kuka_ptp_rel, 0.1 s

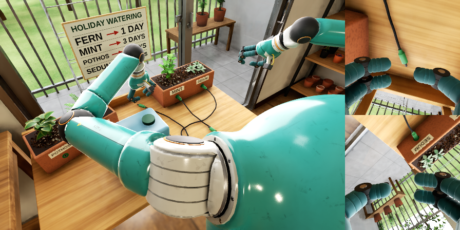R joints 79 79 -49 130 63 -69 5, 519 -179 223, 63 24 -74, 18 88 44, 26, tips 0 -22 130, 12 22 131, -12 21 131. L joints 69 56 -38 92 65 -91 -21, 585 254 94, 25 -4 -97, -45 88 -15, 26, tips 0 22 130, 12 -21 131, -12 -21 130. Torso joints 446. Base. Camera -88 285 616, 70 -17 -70, -26 -97 -2

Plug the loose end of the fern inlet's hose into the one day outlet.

L: PTP_REL {A1 1.86, A2 -2.58, A3 -1.31, A4 -6.79, A5 -0.33, A6 -0.98, A7 0.01}
L: GRIP(26.2)
